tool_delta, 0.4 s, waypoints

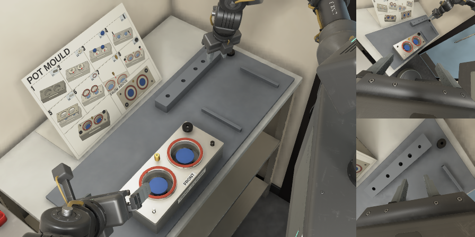R 111 1049 1110, -10 97 23, 90 -1 43, 42. L -127 768 438, 23 66 72, 95 -32 0, 110. Base. Camera 2001, -1 78 63, 100 1 0

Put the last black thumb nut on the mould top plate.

R545547516486506548503 L500500500 B500500500
